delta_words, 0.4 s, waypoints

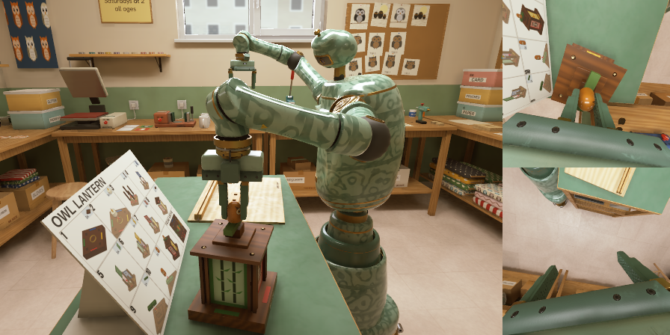R -43 86 1541, -1 100 -2, -88 -2 -48, 110. L -34 270 540, 0 100 -1, 100 0 -9, 26. Base. Camera 481, 0 31 95, 100 0 0

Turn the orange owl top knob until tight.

R right 0 L right 1 down 1 near 1 open 20 B500500500
